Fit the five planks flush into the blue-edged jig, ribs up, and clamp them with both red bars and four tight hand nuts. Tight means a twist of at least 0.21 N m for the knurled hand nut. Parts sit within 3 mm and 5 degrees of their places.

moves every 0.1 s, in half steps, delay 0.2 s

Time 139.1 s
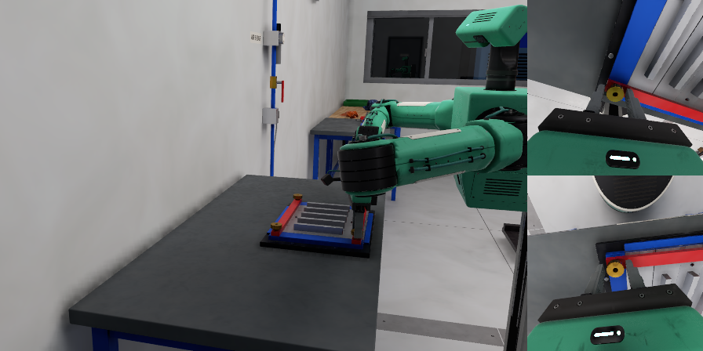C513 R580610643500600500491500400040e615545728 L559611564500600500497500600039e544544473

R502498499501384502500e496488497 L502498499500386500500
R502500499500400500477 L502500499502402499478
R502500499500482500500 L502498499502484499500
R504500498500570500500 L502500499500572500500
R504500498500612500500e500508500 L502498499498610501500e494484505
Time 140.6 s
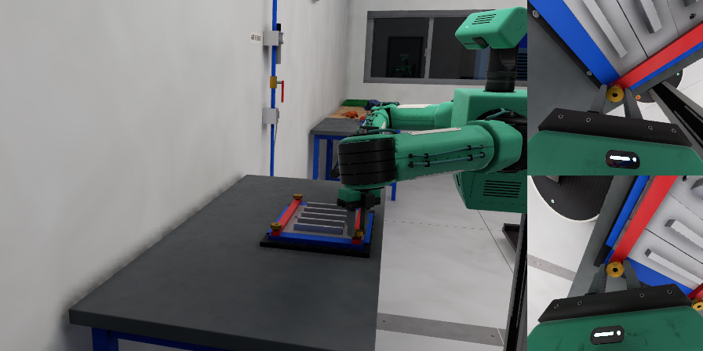C513 R580610643499600500402499483031e615549728 L559611564501600501596499527031e544540473

R504500500500618500500 L503500496497618504500
R504500500500618500500 L501500497497618504500e496486506
R504500500499618498500e502510499 L501500497499616503500
R504500500499618498500 L501500497498616501500
R504500500500618500500 L501500497499618503500
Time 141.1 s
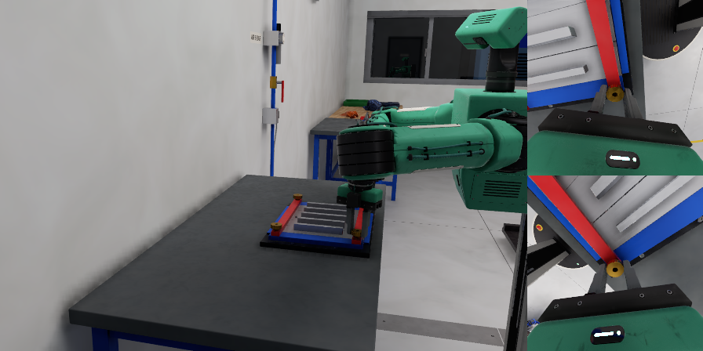C513 R580610643499600500433499574031e616552728 L560611564500600500574500432031e543537474

R504500500500618500500 L501500497499618503500e499490503
R504500500497618499500 L501500497498618501500
R504500498497618499500 L501500497498616501500e498486505
R504500498499618498500 L502500499498616501500
R504500498499618498500e503514501 L502500499498618501500
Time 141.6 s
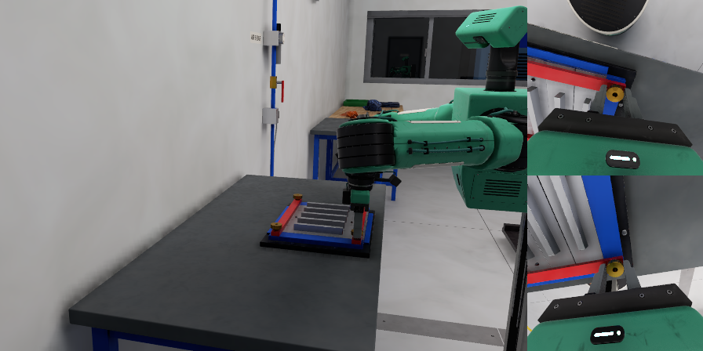C513 R580610643499600500538500593031e617556728 L560611564500600500471500404031e543534475

R504500498498618501500 L502500499498618501500
R504500498500618500500 L502498499499618503500e498484505
R504500498500602500515 L502498499499602503514
R504500498498518501509 L502498499500518500508
R502498499500428500500e497486504 L502498499500428500500
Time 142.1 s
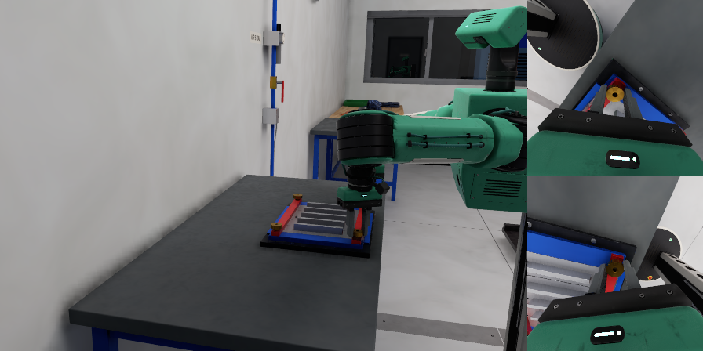C513 R580610643500600500600500507033e617560727 L559611564500600500401500483031e543531476

R502498499500390500500 L502500499500390500500
R502498499500384500500 L500500500500384500500e499510498
R502498499500382500500 L500498500501382502500
R502498499501382502500 L503498501501382502500
R502498499501382502500e496482500 L504498498500382500500e499510498
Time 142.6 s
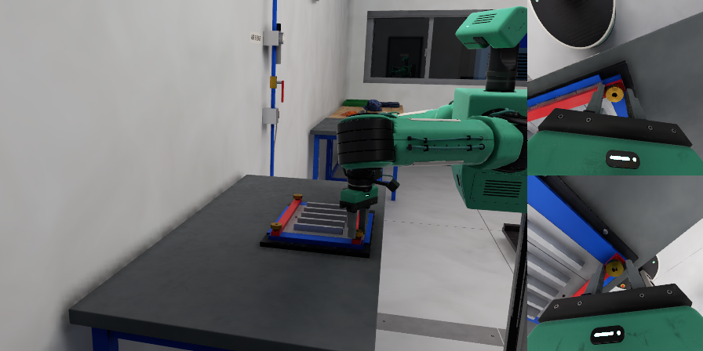C513 R580610643500600500561500579040e617557728 L559611564500600500447500415039e543533475

R503498501502382499500 L502498499502382499500
R503498501502384499500 L500500500502382499500
R502500499500384500500 L502500499500384500500e499508498
R500498500500382500500 L502498499500384500500
R502498499501382502500e496484500 L503498501500384500500
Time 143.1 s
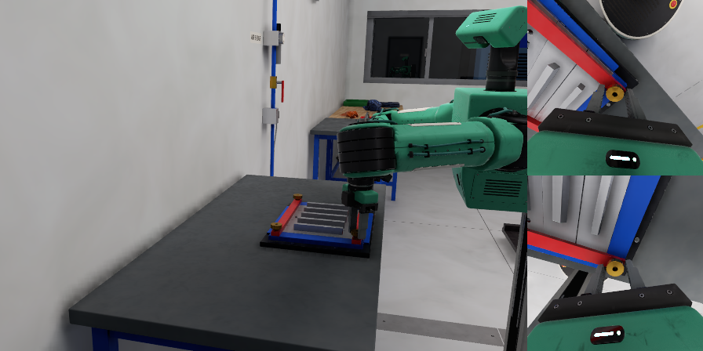C513 R580610643500600500466500594040e616554728 L559612564500600500544500410039e543536474

R502498499501384502500 L502498499500382500500
R502498499500384500500 L502500499502382499500
R502500499502382499500e496488502 L502500499502382499500e498512496
R502498499501382502500 L502498499500384500500
R502498499501382502500 L502498499500384500500
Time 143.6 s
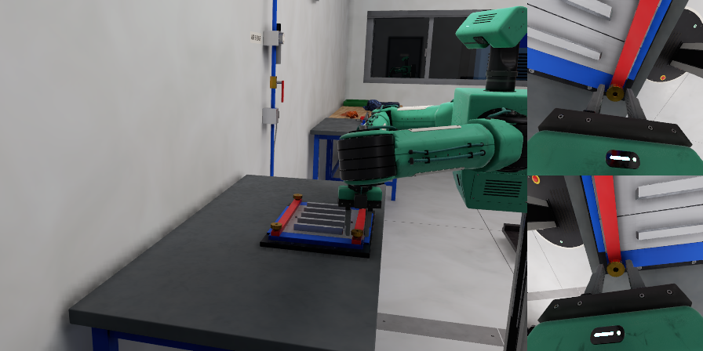C513 R580611643500600500400500498040e615550728 L559612564500600500599500512039e543539473

R502500499500384500500e496484500 L503500501502382499500e501514497
R502498499500384500500 L502500499502382499500
R502498499501382502500 L502498499500384500500
R502498499501382502500 L502498499500384500500e500508500
R502498499500384500500 L502498499500382500500
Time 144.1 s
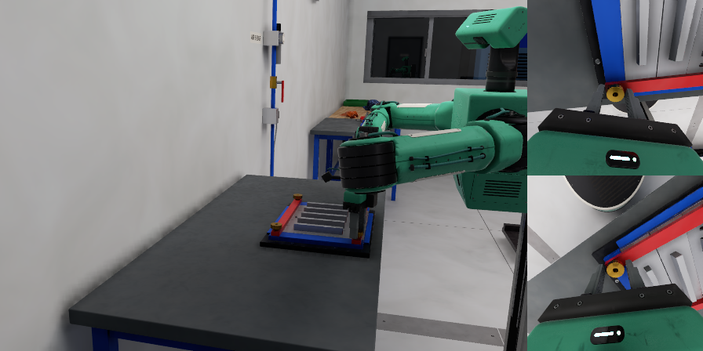C513 R580610643500600500448500414040e615547728 L559612564500600500543500590039e544542473

R502498499500384500500e497488499 L502498499500382500500
R503498501501382502500 L502500499503384501500
R501498502501382502500 L502500499503384501500
R502500499500392500500e496488497 L504500498500390500500
R502500499500434500500 L502498499500432500500
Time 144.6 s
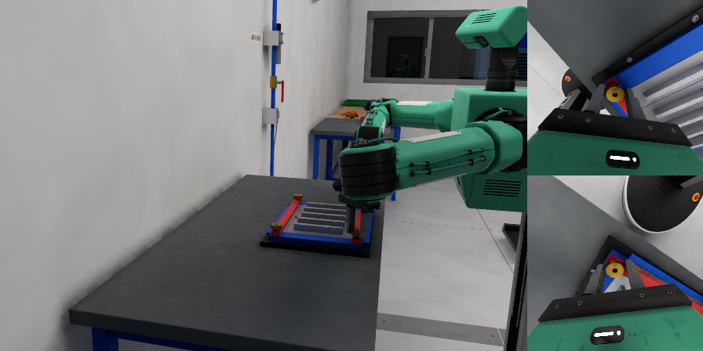C513 R580610643499600500555500417040e614544728 L559612564500600500437500578039e544546473

R502498499500478500500
hold
R502498499 L500496500500500500500
hold
R502498499500508500477 L503498501500508500478
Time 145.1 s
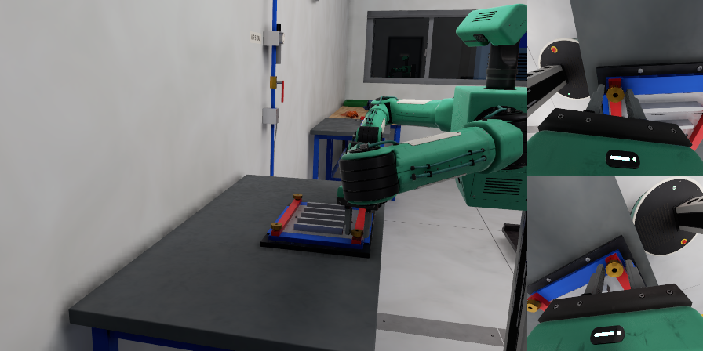C513 R580610643500600500584500445040e614542728 L559611564500600500411500546039e545547472

R502498499500550500500 L503500501501550502500
R504498498500594500500 L502500499501594502500
R504498498500612500500 L502500499498614501500e495484504
R504498498500616500500 L502500499498618501500
R504498498500618500500e499510498 L502500499500618500500
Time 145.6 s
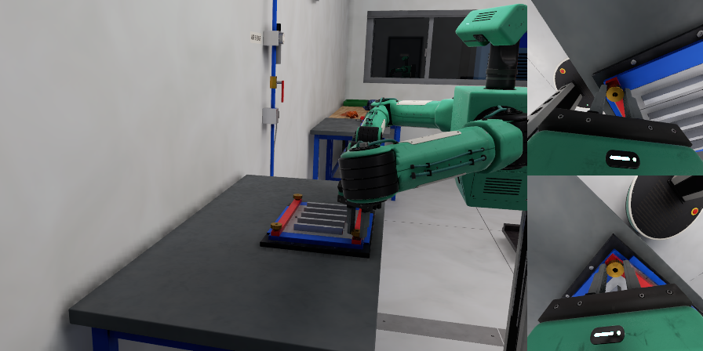C513 R580610643500600500539500408031e614544728 L559611564500600500452500588031e544545473

R502498499500618500500 L504500498500616500500
R502498499500618500500 L504500498498616501500e495482504
R502498499498618501500 L504500498498618501500
R503498501498618501500e504510498 L504500498498618501500
R503498501498618501500 L504500498498618501500
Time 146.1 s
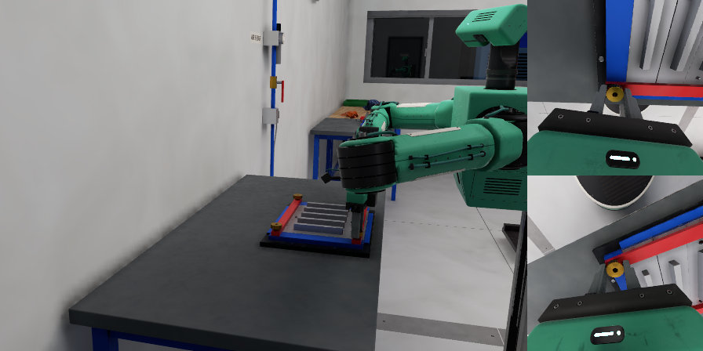C513 R580611643500600500442500418031e615547728 L559612564500600500549500587031e544542473

R503498501498618501500 L503500496498618501500e497482504
R504498500500616500500 L503500496498616501500
R504498500500616500500 L503500496499616503500
R504498500500618500500 L501500497499618503500
R504498500500618500500e503510501 L501500497497618504500e495484509
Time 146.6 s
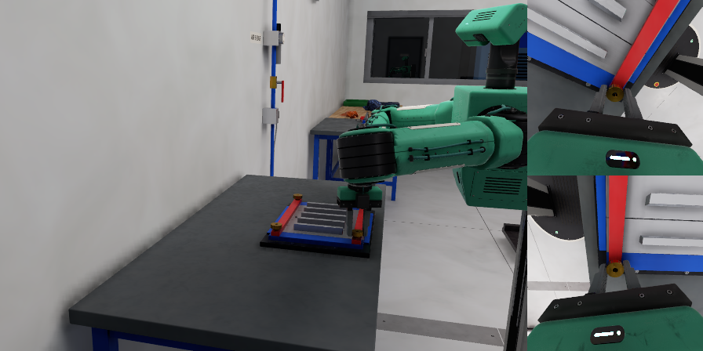C513 R580611643500600500401500516031e616551728 L559612564501600501600499494031e543538474

R504498500500618500500 L501500497497618504500
R504498500498618501500 L501500497499618503500
R504498500498616501500 L501500497498616501500e497484504
R504498500499616498500 L502500499499616503500
R504498500499618498500e502512499 L502500499499618503500
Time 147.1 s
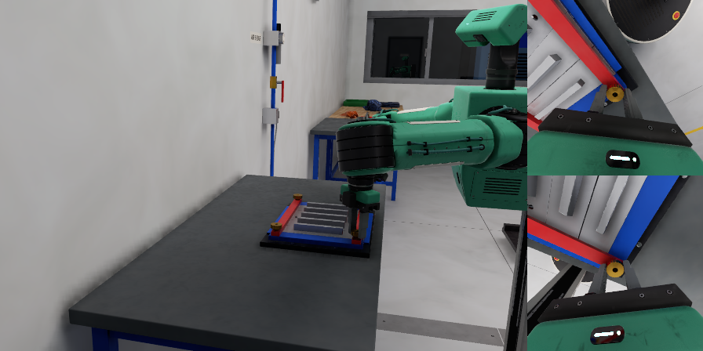C513 R580611643499600500483499599031e617556727 L560612564500600500527500404031e543534475

R504498500497618499500 L502500499498618501500
R504498498497616499500 L502500499498618501500e497484504
R504498498498616501500 L502500499498618501500
R504498498498618501500 L502500499498616501500
R504498498498618501500e504514500 L502500499498616501500
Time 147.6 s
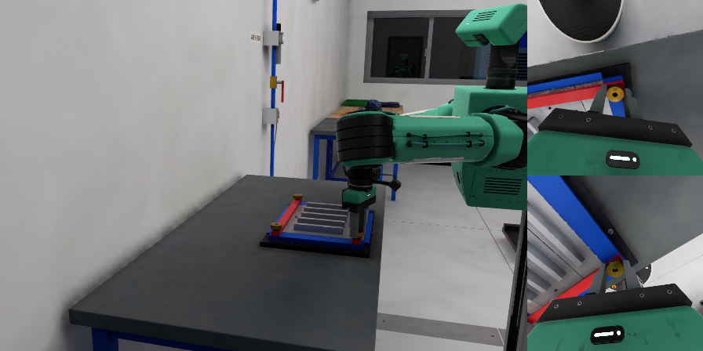C513 R580611643500600501574500567031e617559727 L559612564500600500432500426031e543531476

R504498498498600501515 L502500499498602501514e497486508
R504498498498518501509 L502500499500518500508
R504498498498430501500 L503498501501430502500
R502500499500390500500 L502498499501390502500
R502500499501382502500 L502498499500382500500e499508498
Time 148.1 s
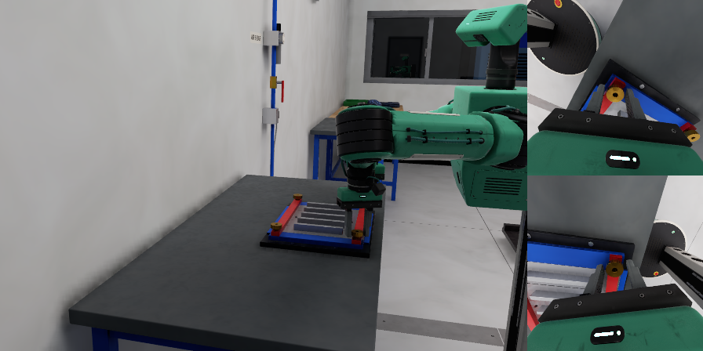C513 R580611643500600500599500513039e618562727 L559612564500600500403500477039e542529476

R502498499501382502500 L500498500500382500500
R502498499500382500500e495480503 L502498499500384500500
R502498499500382500500 L502498499502382499500
R502498499500384500500 L502498499502382499500
R502498499502384499500 L502498499500384500500e500512500
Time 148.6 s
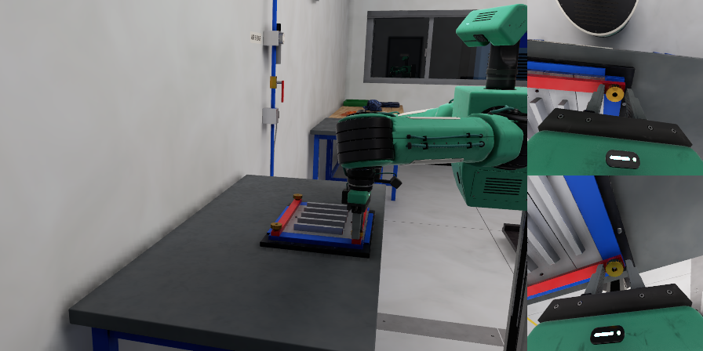C513 R580611643500600500531500595040e618558727 L560612564500600500478500403039e543532476

R500498500503382501500e494484501 L502500499500382500500
R502498499501382502500 L502498499500382500500
R502498499500384500500 L502498499500384500500
R502500499500384500500e496484500 L502500499500384500500e500514500
R502498499500382500500 L500500500501382502500
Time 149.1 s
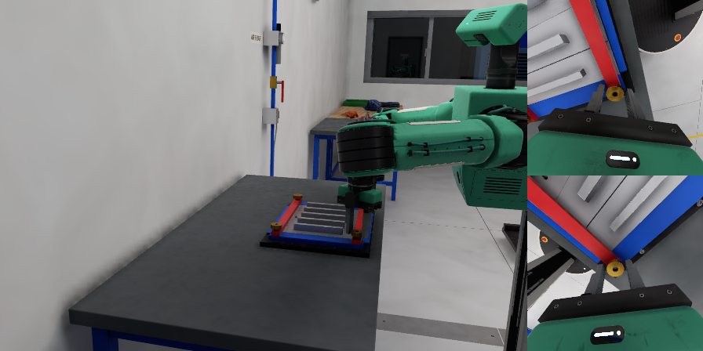C513 R580611643500600500428500570040e617554728 L560612564500600500578500438039e543536474

R502498499501382502500 L502498499503382501500
R502498499501382502500 L504498498502382499500e503514496
R502498499503382501500e493484499 L502498499502382499500
R503500501502384499500 L503500501500384500500
R502498499500384500500 L503500501500384500500
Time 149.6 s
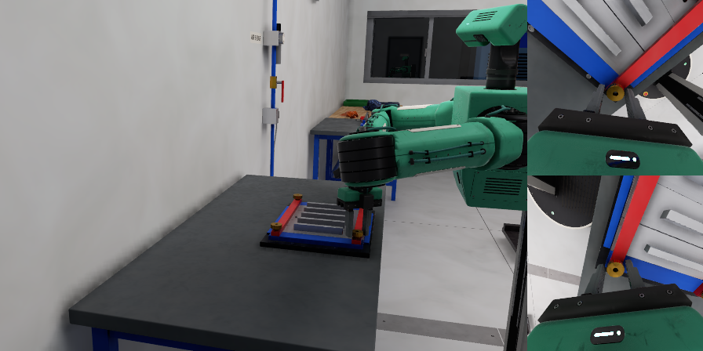C513 R580611643499600500406499465040e616550728 L559612563500600500590500544039e544540473

R502498499500382500500e497484499 L502498499502382499500e500512496
R502498499500382500500 L502498499502382499500
R502498499501384502500 L502498499502384499500
R502498499501384502500 L502500499502384499500e504516498
R502498499500382500500 L502500499500382500500
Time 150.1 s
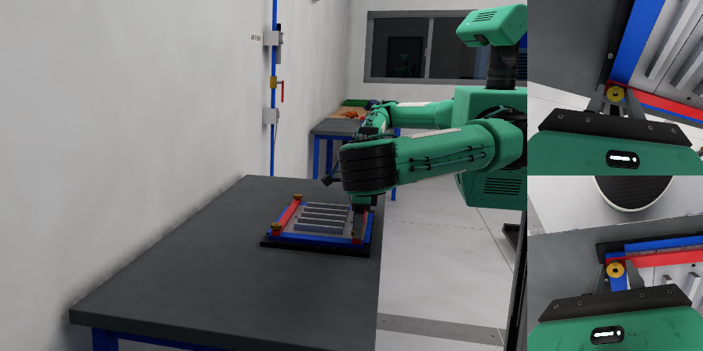C513 R580611643500600500491500400040e615546728 L560612564500600500499500600039e544543473

R502500499500382500500e495480498 L502498499500382500500
R503500501500400500478 L502498499501400502478e502512499
R502498499500482500500 L502498499501482502500
R502498499500572500500 L502498499500570500500
R504498498500612500500 L503498501500612500500e496480502
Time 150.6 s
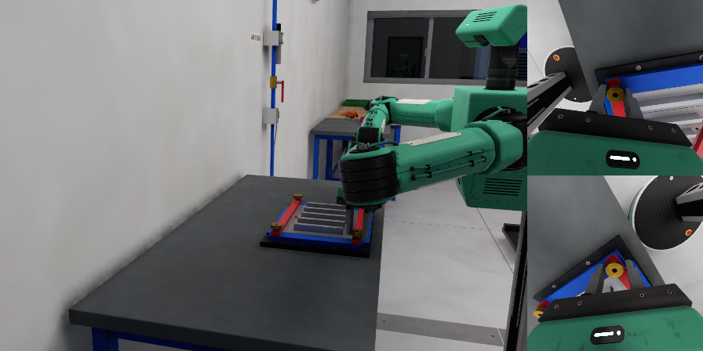C513 R580611643500600500577500436032e614542728 L559612564500600500417500556030e545548472

R504498498500618500500 L504498498498618501500
R504498498498618501500 L504500498498618501500
R502498499498618501500 L504500498498618501500e497488504
R502498499498618501500 L504500498498618501500
R502498499497618499500 L504500498498618501500
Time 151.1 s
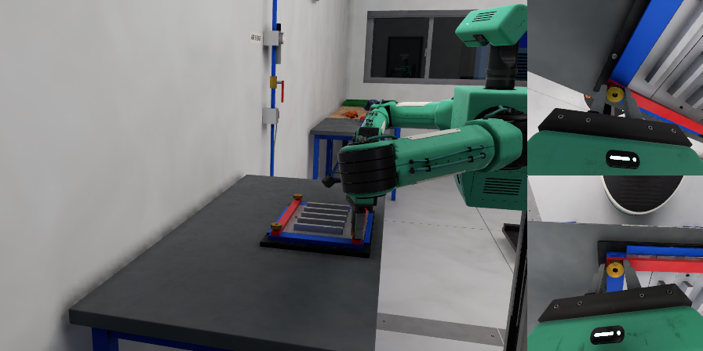C513 R580611643499600500473500404031e615546728 L559612564500600501518500598030e544543473

R503498501497618499500e504510500 L504498498498618501500e496482506
R503498501500618500500 L503498496496616502500
R503498501500616500500 L503498496496616502500
R503498501500616500500 L503498496496618502500e495484509
R504498500500618500500 L503500496497618504500
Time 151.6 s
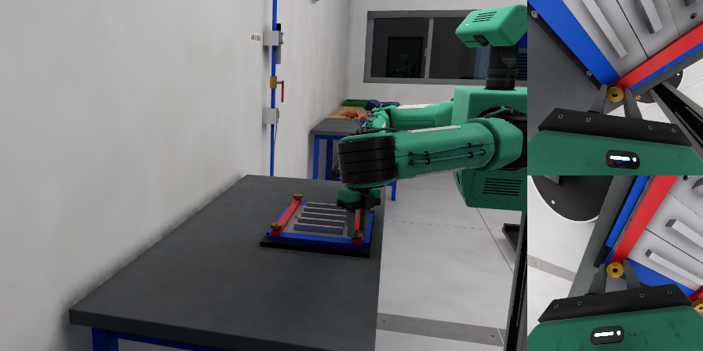C513 R580611643500600500401500483031e616550728 L559612564501600501596499527030e544540473

R504498500500618500500 L503500496499618503500
R504498500500618500500e502512499 L501498497499618503500e498484505
R504498500499618498500 L501498497499618503500
R504498500499618498500 L501500497499616503500
R504498500499616498500 L501500497499616503500e497482504
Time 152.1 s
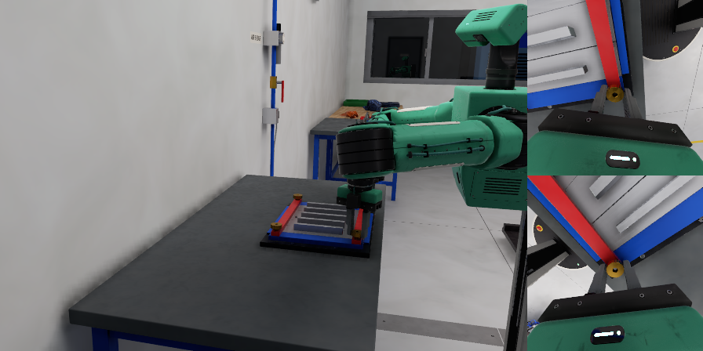C513 R580611643499600500442500582031e616554728 L560612564501600500566500424030e543536475

R504498500499616498500 L501500497499618503500
R504498500499618498500 L499500498499618503500
R504498500498618501500e504510498 L499500498499618503500
R505498497498616501500 L500500500499616503500e497484508
R505498497497616499500 L500500500499616503500
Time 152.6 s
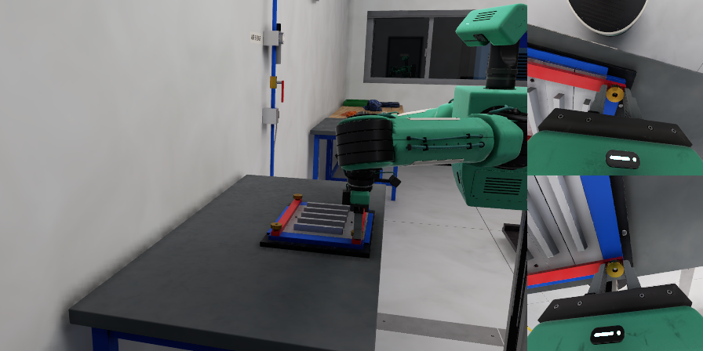C513 R580611643499600501549500587031e617558727 L560612564500600500460500408030e543532476

R505498497497618499500 L500500500499618503500
R504498498498618501500 L500500500499618503500e497484504
R504498498498608501500 L503500501499608503500
R504498498498566501500 L503500501501568502500
R504498498500522500500
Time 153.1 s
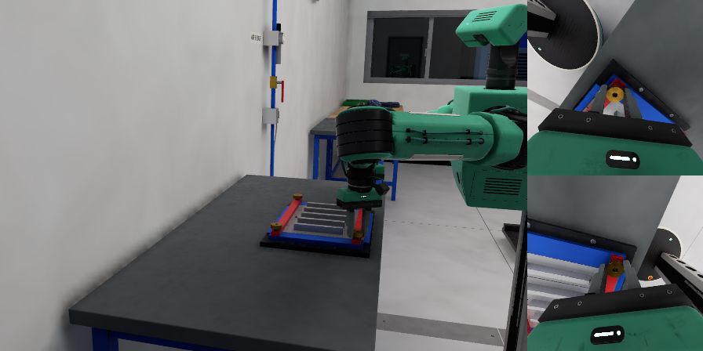C513 R580611643500600500600500497031e619563726 L559612563500600500400500493030e542528477

R504498498500504500500 L503498501500504500500
hold
hold
R504498498500450500515e496488502 L503498501500450500515
R504498498500400500508 L503498501500400500509
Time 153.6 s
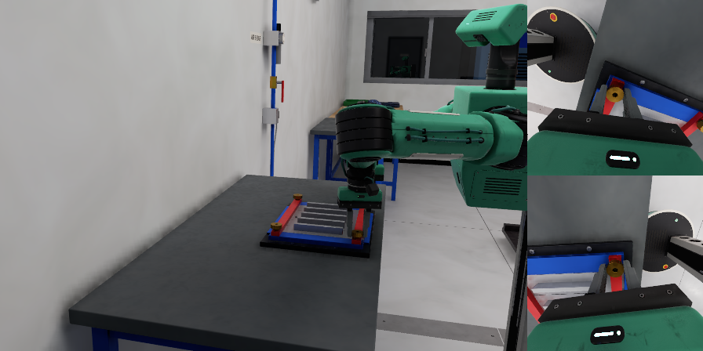C513 R580611643500600500599500486031e619564726 L559612563500600500400500504030e542528477

R502498499500382500500 L503498501500382500500
R502500499500382500500e495482504 L502500499500380500500e498512496
R502498499500382500500 L500500500501382502500
R502498499500382500500 L502498499501384502500
R502498499500382500500 L502498499502384499500
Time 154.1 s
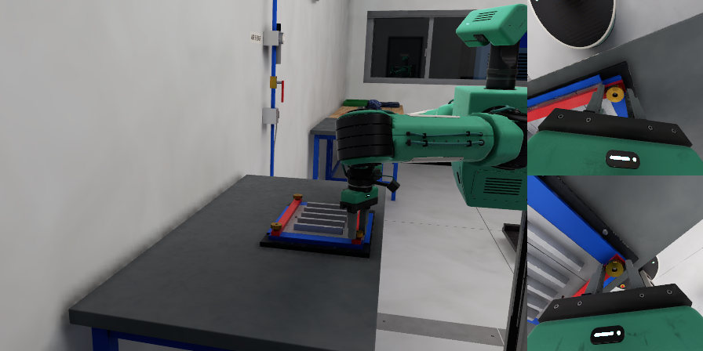C513 R580611643500600500570500572039e618560727 L559612564500600500438500422039e542531476

R502498499501384502500e495480503 L502498499502382499500e498510496
R502498499501384502500 L502498499500382500500
R502498499500384500500 L502500499500384500500
R502498499500382500500 L502500499500382500500
R500498500503382501500e494482501 L502498499500382500500e501510497
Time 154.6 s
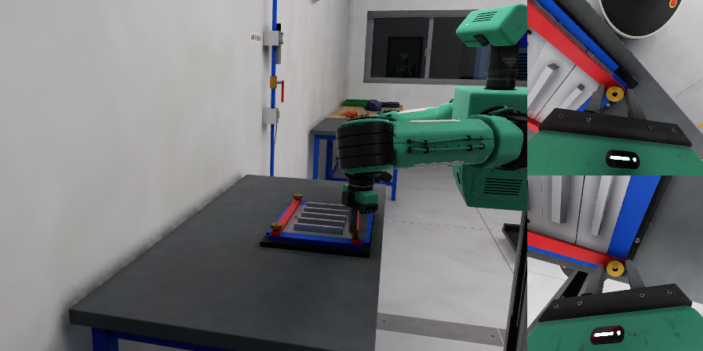C513 R580611643500600500456500590039e617555728 L560612564500600500553500415039e543535475

R503500501503382501500 L502498499502384499500
R502498499500384500500 L502498499503384501500
R502498499500384500500 L502500499500382500500e500512500
R502498499501382502500 L503500501500382500500
R502498499500382500500e496484500 L503498501500382500500
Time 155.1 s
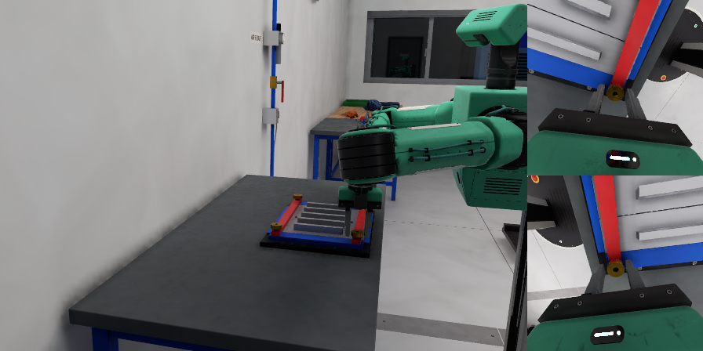C513 R580611643500600500400500499039e616551728 L559612563500600500599500512039e543539474

R502498499502384499500 L502498499502384499500
R502498499501384502500 L502500499502384499500
R502500499500382500500e498484501 L502498499502382499500e501514497
R503498501500382500500 L502498499500382500500
R502498499501382502500 L502498499500384500500
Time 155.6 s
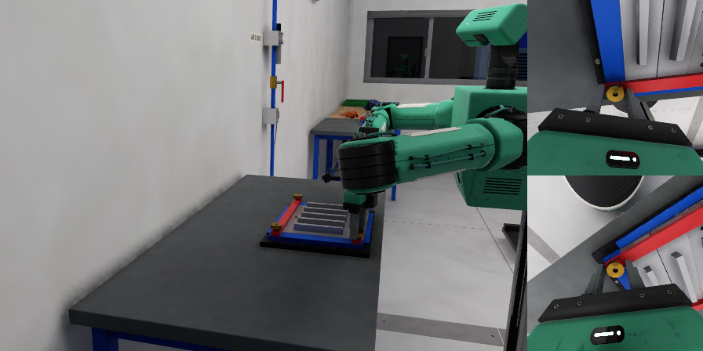C513 R580611643500600500448500415039e615548728 L560612564500600500543500590039e544543473

R502500499501382502500 L502500499500384500500e501512497
R502498499500384500500 L502498499503382501500
R502498499500384500500e495480498 L502498499503382501500
R502498499500398500478 L502500499500398500478
R502498499500480500500 L502500499500480500500e499498503
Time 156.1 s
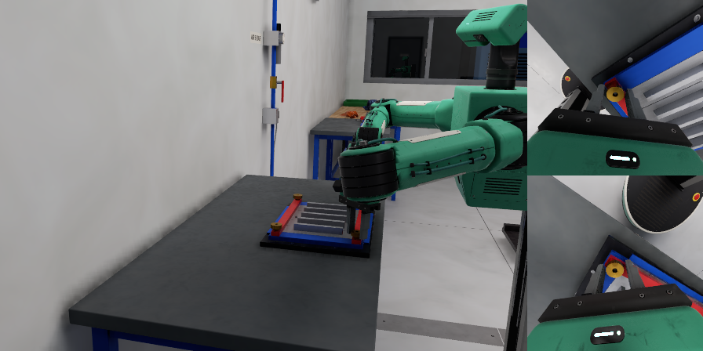C513 R580611643500600500564500423039e614543728 L559612564500600500429500570039e545547472

R504498498500566500500 L502498499500566500500
R504498498500604500500 L502498499500604500500
R504498498500612500500 L502498499500612500500
R504498498500612500500 L504498498498612501500e495482504
R504498498498612501500 L504498498498610501500
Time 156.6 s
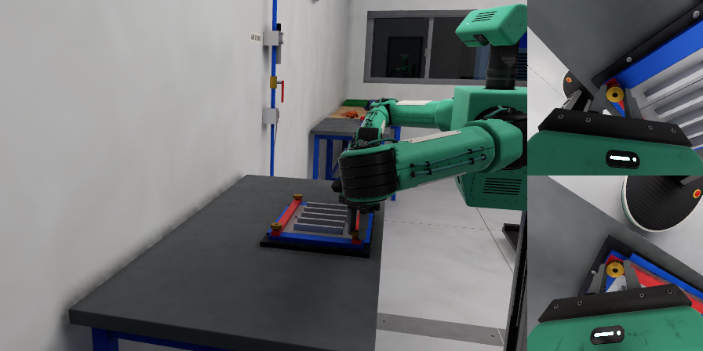C513 R580611643500600500532500405031e614544728 L559612564500600500459500591031e545546472

R504498498498612501500 L504498498498610501500
R502498499497610499500e502510499 L504498498498612501500e498484505
R503498501499610498500 L504498498498612501500
R503498501500610500500 L504498498498610501500
R503498501500610500500 L503498496498610501500e497484508
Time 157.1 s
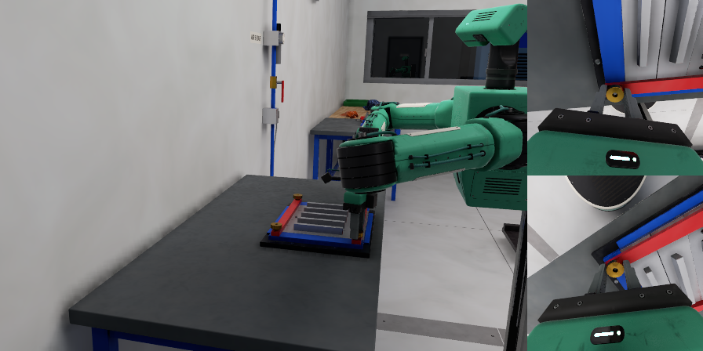C513 R580611643500600500425500433031e615548728 L559612564500600501568499573031e544542473

R503498501500612500500 L503498496498610501500
R504498500500612500500 L503498496497610504500
R504498500500610500500e503508501 L503498496497612504500e496484506
R504498500500610500500 L503498496499612503500
R504498500500612500500 L501498497499610503500
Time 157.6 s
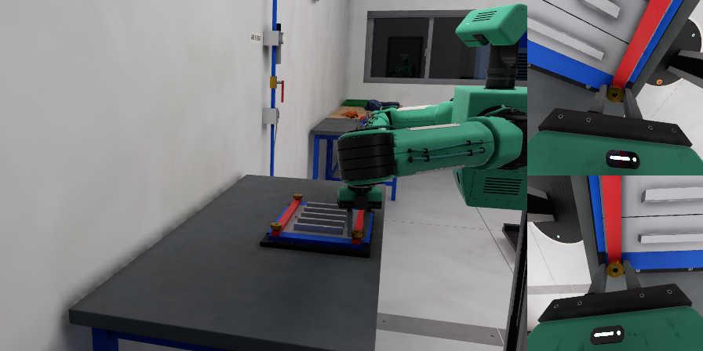C513 R580611643500600500403500523031e616552728 L559612564500600500599500487031e543539474

R504498500500612500500 L501498497499610503500e498484505
R504498498500610500500 L501498497499612503500
R504498498500612500500 L501498497499612503500
R504498498498614501500e504512500 L502498499498612501500
R504498498498614501500 L504498498498612501500e498486505
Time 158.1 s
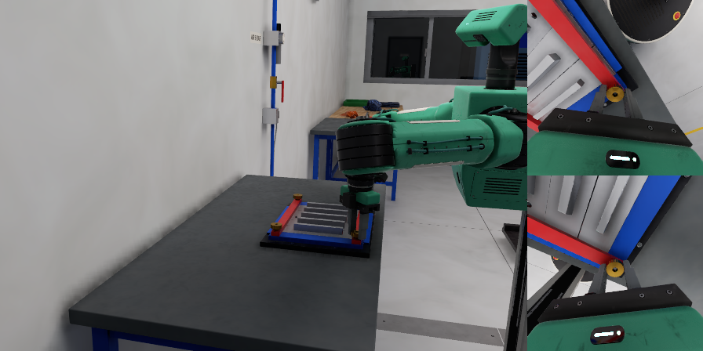C513 R580611643500600501471499596031e617555727 L559612564500600500538500408031e543535475

R502498499497614499500 L504498498500614500500
R502498499499612498500 L504498498500614500500e500486504
R500498500500604500500 L502498499500604500500
R501498502498566501500 L502498499498566501500
R503498501500524500500 L502498499500524500500
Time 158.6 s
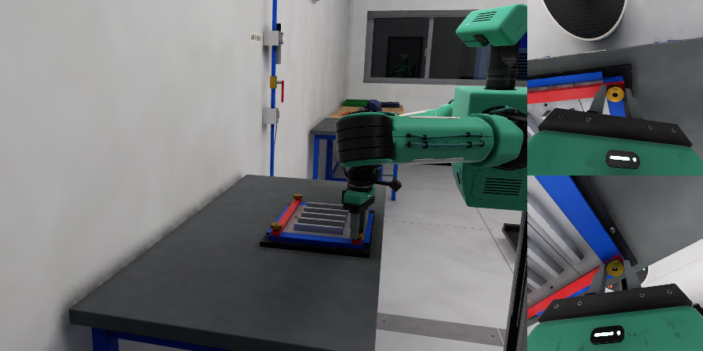C513 R580611642500600500568500573032e617559727 L559612564500600500439500421032e542531476

hold
hold
R503498501500518500500 L502498499500518500500
R503498501500534500500 L502498499500534500500
R503498501500526500500 L502498499498526501500
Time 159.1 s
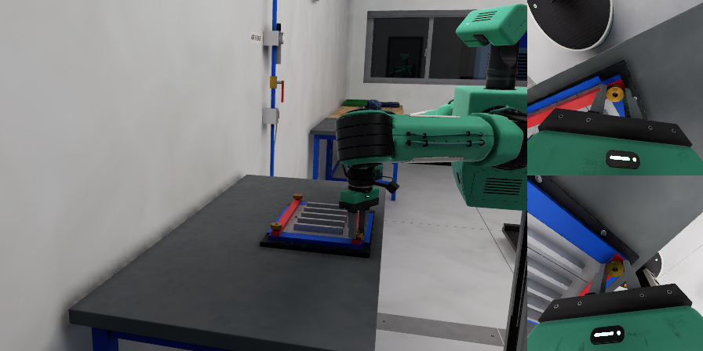C513 R580611643500600500585500553031e618561727 L559612564500600500421500438031e542531476

L502498499498512501500
hold
hold
R503500501500534500500 L502498499500536500500
R503500501500566500500e499504498 L502498499500568500500e496488502
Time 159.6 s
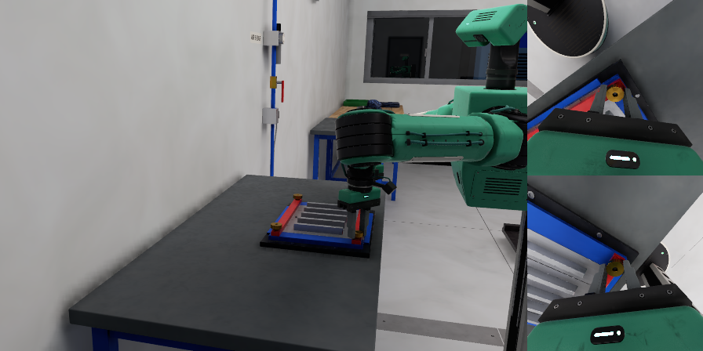C513 R580611643500600500590500544031e618561727 L559612564500600500415500447031e542530476

R503498501500576500500 L502498499501576502500
R504498500500572500500 L502498499501572502500
R504498498500546500500 L502498499498544501500
R504500500500516500515 L502498499498516501514
hold
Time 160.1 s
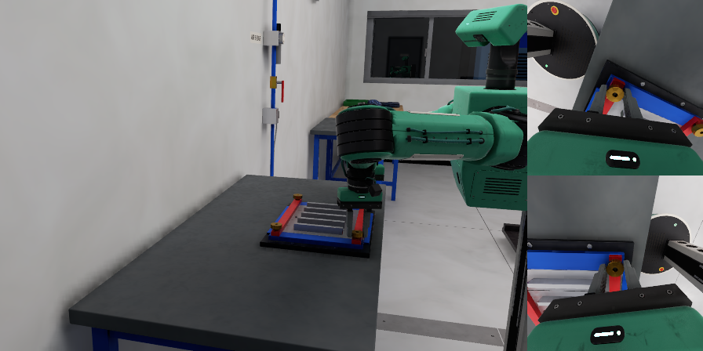C513 R580611642500600500599500488032e619563726 L559612564500600500400500501031e542528477

hold
hold
R499496498 L502498499
R502482499 L502484499
R503464501501500502504 L502466499500498500505
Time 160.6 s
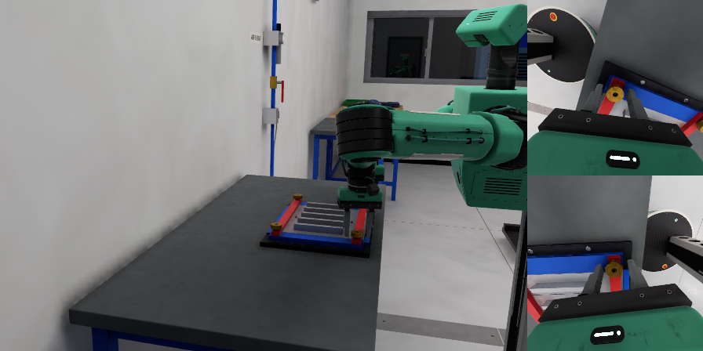C513 R580611643500600500599500487047e619563727 L559612564500600500400500503045e542528477

R505444511 L501444488500494500500
R508430523500500500512 L497428475500490500512e526458461
R514426544 L491426453500484500500
R519430564502500499512 L487432435500478500512
R522440569 L486442429500476500500
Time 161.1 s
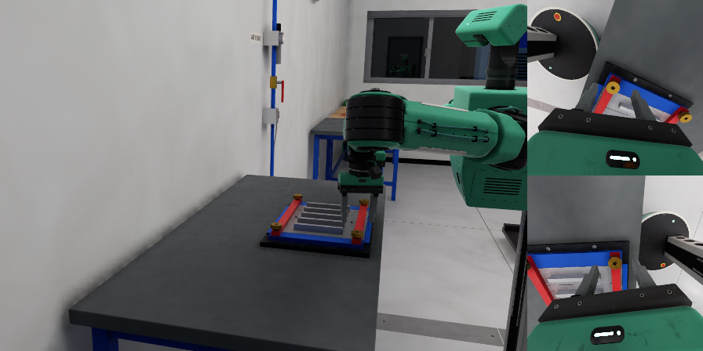C513 R582596648499600500599501487063e623555730 L558597558500600500400500495063e548520468

R519452564500500500505 L484452433500476500505
R513466551 L487464449500480500500
R510476535 L493476466498486501500
R506488517 L496488482
R503496505
